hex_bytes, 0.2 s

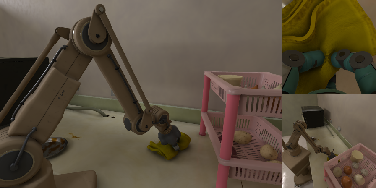R 161 431 725, 43 82 39, 88 -28 -39, 12, tips 0 -18 115, 12 7 114, -15 9 115. Camera 1369, 0 24 97, 100 0 0

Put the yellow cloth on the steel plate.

7397E476F800800800FFF800800800800800800800800800
